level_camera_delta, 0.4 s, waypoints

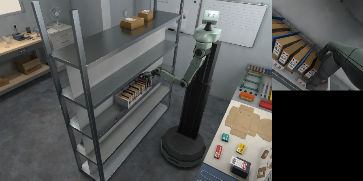R 114 1325 2037, -18 98 12, -85 -22 47, 93, tips 20 -15 147, 27 50 77, 4 145 146, -13 45 71. Base. Camera 1440, 0 58 81, 100 -1 0

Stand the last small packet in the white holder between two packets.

R564473464500500500501t500499500i500499501m501500501r500500501 B500500500
